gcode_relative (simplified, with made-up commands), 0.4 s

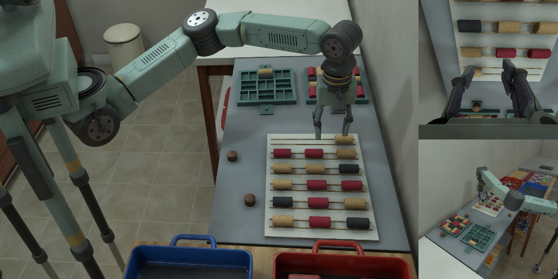R 794 -154 82, 0 0 -100, -94 35 0, 54. Base. Camera 372 -874 795, 12 74 -66, 96 -25 -11

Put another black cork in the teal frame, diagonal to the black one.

G91 G1 X6.9 Y-70.3 Z-7.1 A0.2 B0.3 C-0.5 S53.6
